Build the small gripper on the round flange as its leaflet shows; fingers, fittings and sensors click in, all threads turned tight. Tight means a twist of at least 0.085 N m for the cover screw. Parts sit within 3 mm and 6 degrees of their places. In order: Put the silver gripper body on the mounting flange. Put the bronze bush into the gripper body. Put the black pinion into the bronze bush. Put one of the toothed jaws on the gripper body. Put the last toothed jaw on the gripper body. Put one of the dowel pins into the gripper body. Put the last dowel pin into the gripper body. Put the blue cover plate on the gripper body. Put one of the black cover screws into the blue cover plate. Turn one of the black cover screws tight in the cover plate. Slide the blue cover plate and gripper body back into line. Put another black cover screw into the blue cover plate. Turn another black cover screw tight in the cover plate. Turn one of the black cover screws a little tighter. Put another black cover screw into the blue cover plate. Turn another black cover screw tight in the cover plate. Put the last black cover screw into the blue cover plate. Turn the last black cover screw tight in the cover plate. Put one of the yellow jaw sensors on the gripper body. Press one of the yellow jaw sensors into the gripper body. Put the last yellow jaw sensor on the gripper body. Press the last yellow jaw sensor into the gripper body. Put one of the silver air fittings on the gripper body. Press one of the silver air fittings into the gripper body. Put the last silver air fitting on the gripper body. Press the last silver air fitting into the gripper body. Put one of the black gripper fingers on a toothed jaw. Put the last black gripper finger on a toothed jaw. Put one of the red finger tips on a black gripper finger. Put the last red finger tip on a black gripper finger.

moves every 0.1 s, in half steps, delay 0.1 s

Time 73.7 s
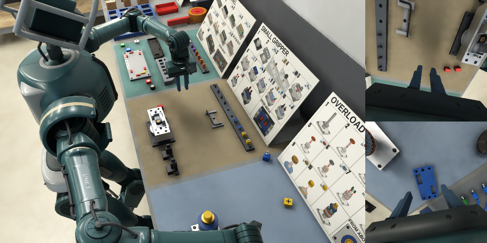C544 R524720332500600500599500484072e449649327 L486708519499600500404499472021e434658572

L548504602
L548502602
L548502602
L548502599
L548504599499500499500
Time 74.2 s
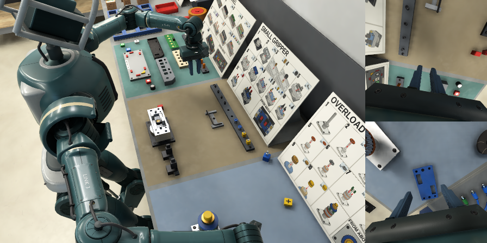C544 R524720332500600500599500484072e449649327 L499709546499600500404499472021e430657575

L545504596
L537502577
L527500554
L515500526
hold
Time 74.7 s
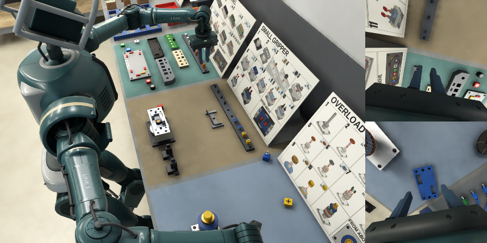C544 R524720332500600500599500484072e449649327 L507709564499600499404499472021e433656573

hold
hold
L500500500
R500504500
R500526500
R500550497
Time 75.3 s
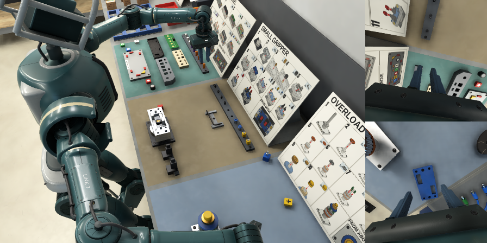C544 R524721332500600500599500484072e450650327 L507709564500600500404500472021e433656573

R500558497
R500552497501500499500
R500532500
hold
hold
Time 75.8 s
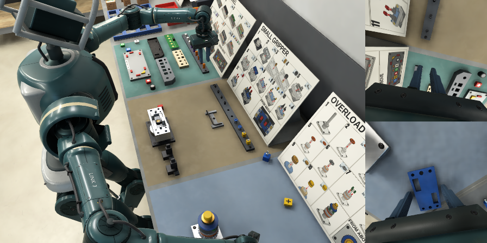C544 R524733332500600500599500484072e453650328 L507709564500600500404500472021e433656573

R500500500500500500460
R500500500500500500460
R500500500500500500460
R500500500500500500460
R500500500500500500490
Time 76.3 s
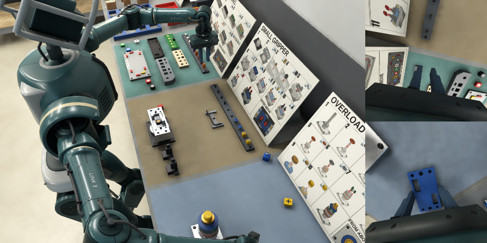C544 R524733332500600500599500484058e453650328 L507709564500600500404500472021e433656573

R500500500500500500490
R500500500500500500490
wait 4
R500472500
R500442503
R497416511
R492402521500498500500
R487398533500496500500
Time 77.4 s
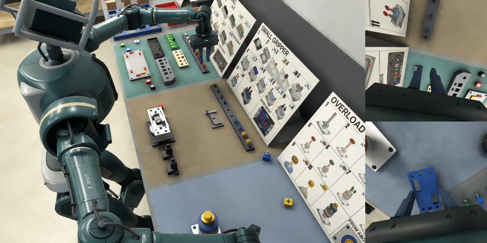C544 R523719333501600500599499484058e448650326 L507709564500600500404500472021e433656573

R480402544501496501500
R475412559501496501500
R469426573501494501500
R464450589500492500500
R460472600500492500500
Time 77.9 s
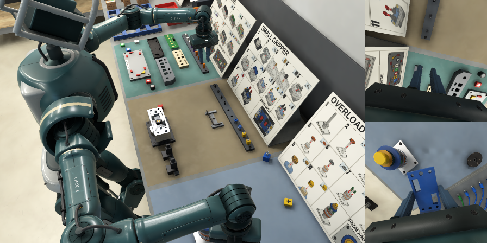C544 R517696348501600500599499489058e444649325 L507709564500600500404500472021e433656573

R457490605501492501500
R456498606501490501500
R457500605501490501500
R456500606501490501500
R456502604501492501500
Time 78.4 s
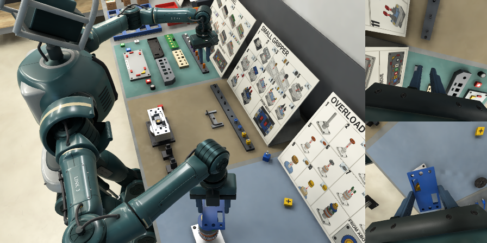C544 R505694375501600500600499497058e448648326 L507709564500600500404500472021e433656573

R456502604501492501500e547478520 Le501500501
R457504605501490501500e556474527
R457506605501490501500e563470535
R456512604501492501500e570472545
R457512602501492499500
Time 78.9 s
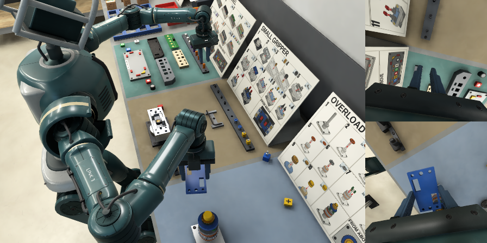C544 R493696402500600500600500505058e464641335 L507709564500600500404500472021e433656573

R457514602503490500500
R457514605501490501500
R457514605501492501500e581474594
R457514605500492500500e577476605
R457512602500492500500e568482613
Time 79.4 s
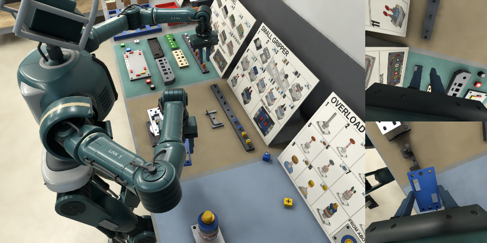C544 R481699429500600500599500513058e485635357 L508709564500600500404500472021e433656573

R459512604503490500500e557488621
R457514605503490500500e547490625
R459514604503492500500
R459514604501492501500
R459514604500492500500
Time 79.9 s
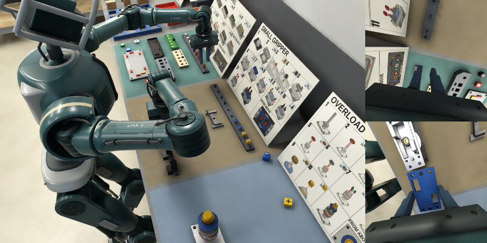C544 R469703456500600500598500521058e496633390 L507709564500600500404500472021e433656573

R459512604501490499500
R460514600503490500500
R470518575
R482522549500496500500
R493514522
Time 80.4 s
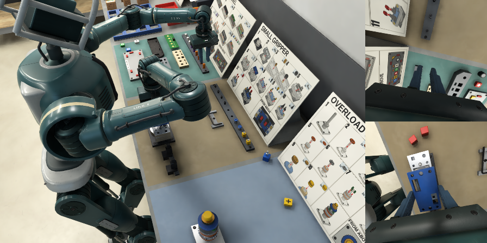C544 R459707479499600500596501528058e496637416 L507709564500600500404500472021e433656573

hold
hold
R501500499
hold
hold
R501500499
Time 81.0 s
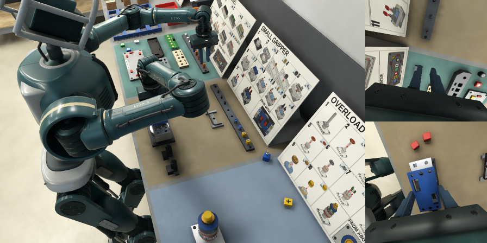C544 R459709481499600500596501528058e496637417 L507709564500600500404500472021e433656573

R503504497
R501512499
R500520500e501506501
R500522500e501506501
R500520500e501510501
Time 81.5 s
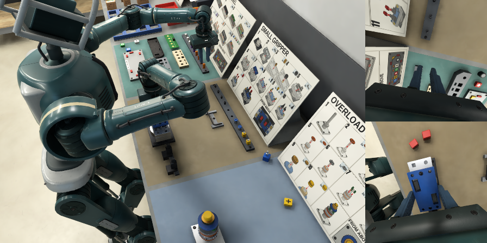C544 R459712481499600500596501528058e496639417 L507709564500600500404500472021e433656573

R500512500e500506503
R500504500
hold
hold
R500508500
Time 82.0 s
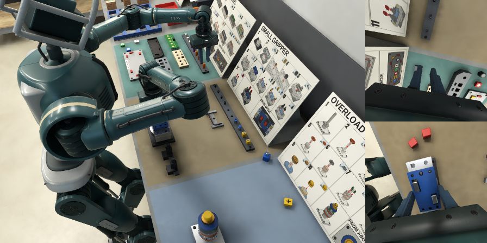C544 R459714481499600500596501528058e496640417 L507709564500600500404500472021e433656573

R500516500
hold
hold
hold
R500502500500500500510 L508508485500484500503
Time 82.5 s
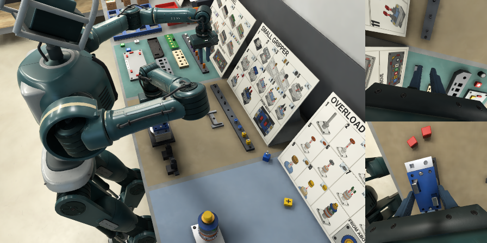C544 R459716481499600500596501528058e496641417 L507709564500600500404500472021e433656573

R500498500500500500505 L516518470500466500500
R500484500 L524530452500446500500
R504466499 L528536441500434500500
R519454488 L531540435501430499500
R540454473 L531540438501432499500
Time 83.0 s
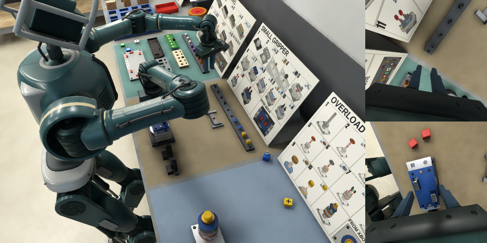C544 R461710480500600500596500528063e496638415 L514717551500600500428500430024e440660567

R563472457 L524534452500446500500
R584492444 L517524468500462500500
R593502439 L508514485500480500500
R594504437
R593504439 L500500500
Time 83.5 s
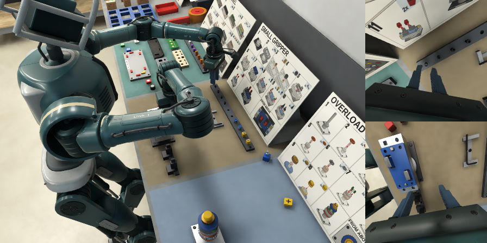C544 R482707466499600500596501528063e497637393 L517723544500600500452500412024e445663562

R594504437e490500426
R594504437
R593502439
R591504437
R594504437
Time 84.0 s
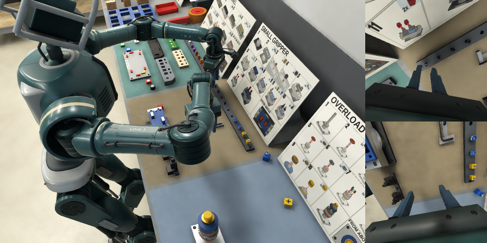C544 R507708450499600500596501528063e494639376 L517723544500600500452500412024e445663562

R594502437
R593502439
R593502439499502499500
R594504437
R593504439
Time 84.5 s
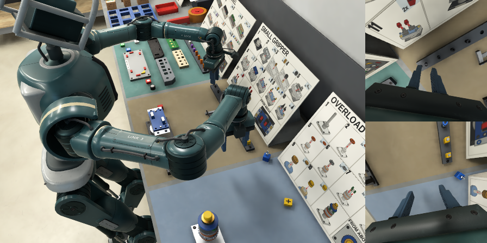C544 R532709434499600500596500528063e493642370 L517722544500600500452500412024e445663562

R587504441
R571502453
R550500469
R526500485
hold
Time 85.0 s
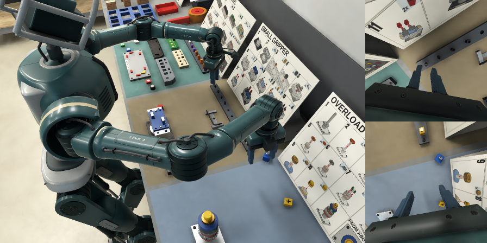C544 R548709423500600500596500528063e493644372 L517722544500600500452500412024e445663562

hold
hold
L499514499
L499528496
L500532497
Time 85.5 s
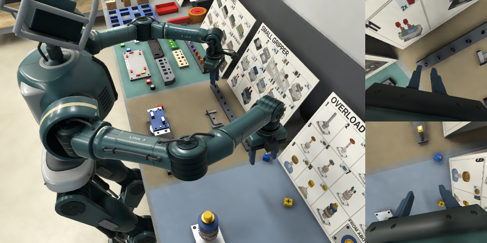C544 R548709423500600500596500528063e493644372 L517725543500600500452500412024e445665562

L500526500
L499518501
hold
L501502499499500501500
L501500499499500501476
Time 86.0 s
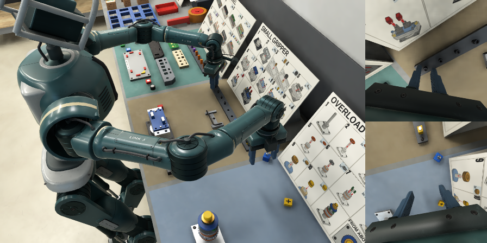C544 R548709423500600500596500528063e493644372 L517729543500600499452499412024e445666561

hold
hold
hold
hold
hold
L497478497
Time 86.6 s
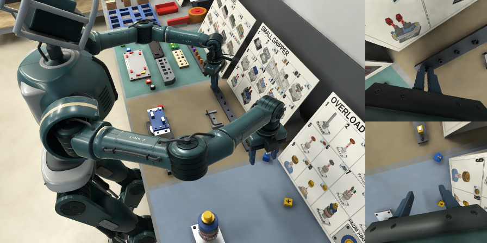C544 R548709423500600500596500528063e493644372 L517729543499600499452499412009e445666561

L493454495500494500500
L476430479500476500500
L456426459501456501500
L438440443501436501500
L426462432500424500500
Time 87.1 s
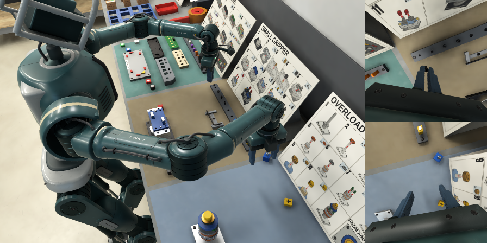C544 R548709423500600500596500528063e493644372 L509714535500600500479500402009e441661566

L422476427500418500500
L421480426499416501500
L421484426500418503500
L421484426499418501500
L419484424499416501500e500502500
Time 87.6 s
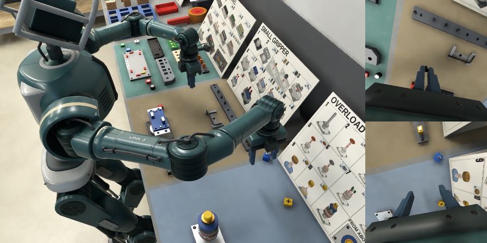C544 R548709423500600500596500528063e493644372 L490709518500600500545500411009e436662570

Re501490504 L419484424499416501500
L419482424500418503500
L419484424499418501500e522490483
L424490426500420500500e528480480
L430502434500428500500e531492472
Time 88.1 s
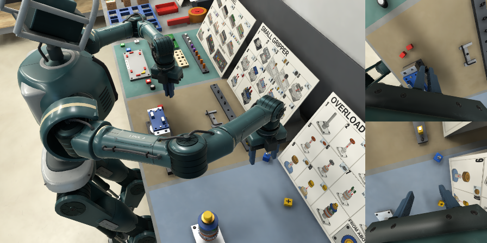C544 R548709423500600500596500528063e493642372 L469704499501600499594499465009e439663568

L454524458499454501500
L481538482499480501500
L496530496
hold
hold
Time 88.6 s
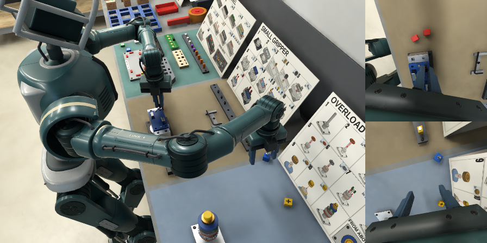C544 R548709423500600500596500528063e493642372 L461710492500600499600500493009e442664564

hold
L500502500497500497500
L500502500495500494500
L499502501493500493500
L500504500495500494500
L500510500
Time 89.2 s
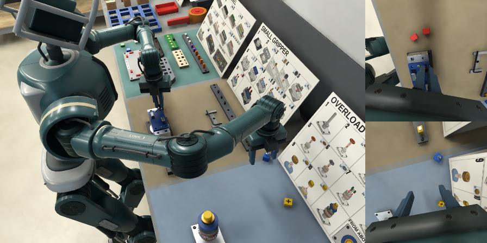C544 R548709423500600500596500528063e493642372 L461710492504600495600495493009e440665566

L499516499
L500520500
L500520500
L500512500
hold
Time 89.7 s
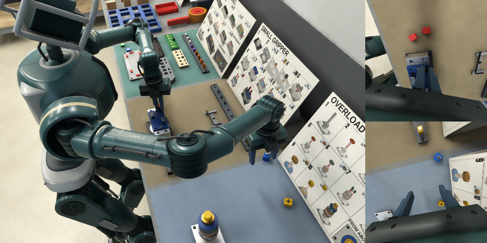C544 R548709423500600500596500528063e493642372 L460714492504600495600496493009e439667566

hold
L501502499500548497500
L501502501500598497500
L501504501501620499500
L504504502501622499500
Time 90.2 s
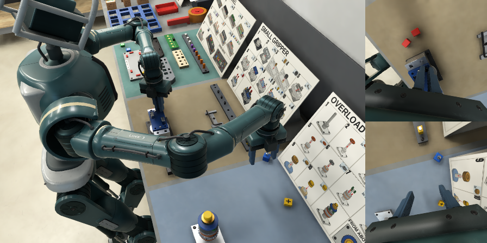C544 R548709423500600500596500528063e493642372 L460714492502600493587495451009e438666567

L507504502500624497500e504482502
L508504500500622497500
L510504499500622497500
L511504498499622496500
L513504497499622496500
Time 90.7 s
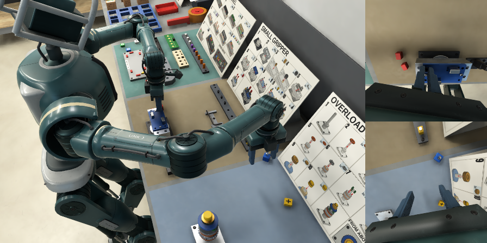C544 R548709423500600500596500528063e493642372 L460714492495600495483494402008e440662567

L513504494499622496500
L512504492499620496500e515486490
L513504491496620496500
L512504489496622496500
L511504488496624496500
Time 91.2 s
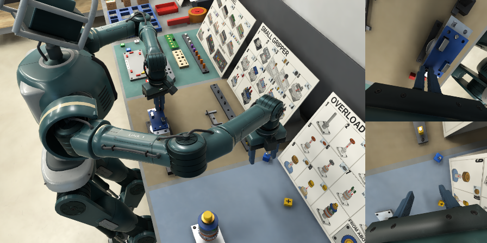C544 R548709423500600500596500528063e493642372 L460714493494600502405495471008e444659564

L509504486497622497500
L508504485497622497500
L508504485496622498500
L505504485496622498500
L502504485496624498500e501488501
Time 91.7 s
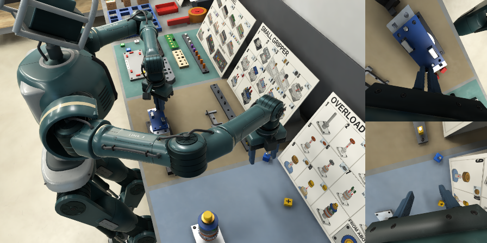C544 R548709423500600500596500528063e493642372 L461714493499600506431495572008e446656562

L502502485496624498500e500482503
L501504486497624500500
L499504487497622500500
L499502487497622500500
L499502490499624501500
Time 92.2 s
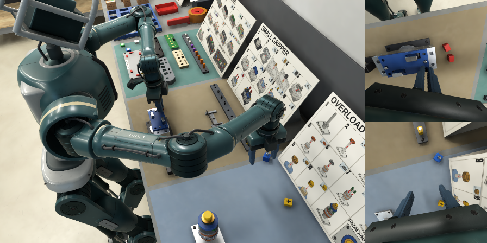C544 R548709423500600500596500528063e493642372 L461714492505600503534496594008e445652564

L498504491499624501500
L499504493500614500500
R501500499 L499502493499572499500
L499502493499530499500
hold
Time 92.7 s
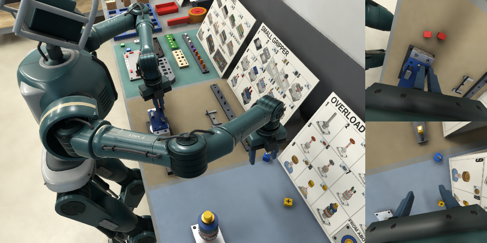C544 R549709423500600500596500528063e493642372 L461714492506600498590495544008e443651566

hold
L500502494497500500510
L500502494497500500505
L497502497499492501500
L497500497498452507500
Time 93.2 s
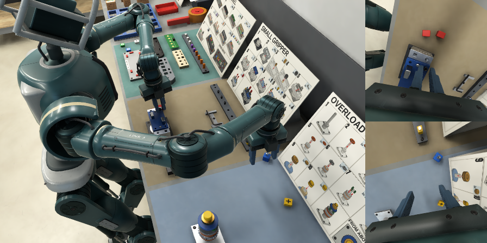C544 R549709423500600500596500528063e493642372 L461714491506600498589495545013e443651566

L501498499496406514500e506502495
L502498496495384510500
L501498499498380504500
L500500500499380501500
L497500500496380501500
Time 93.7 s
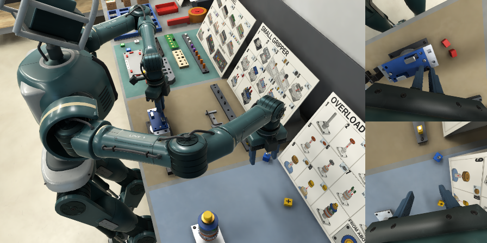C544 R549709423500600500596500528063e493642372 L461714492501600499512501599014e444653565

L496500498496380501500
L497500497497380503500e500506497
L499500496499380501500
L502500496497380500500
L502498496497380500500
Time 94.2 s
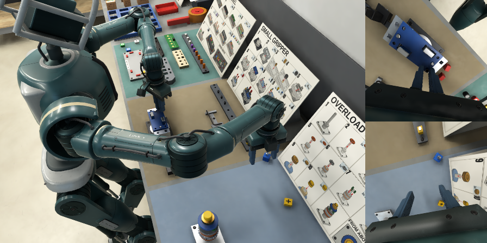C544 R549709423500600500596500528063e493642372 L461714492500600499417501556014e443655565

L502500496497380500500
L502500496497378500500
L501500499497380500500e497510500
L500500500499380501500
L500500500499380501500
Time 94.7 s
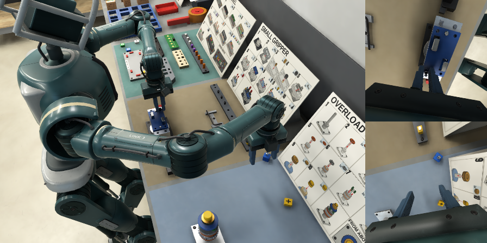C544 R549709423500600500596500528063e493642372 L461714491500600498412500452013e443659565

L500500500499380501500
L500500500499380501500e499504501
L500500500499380501500
L499500499499380501500
L499500499499380501500
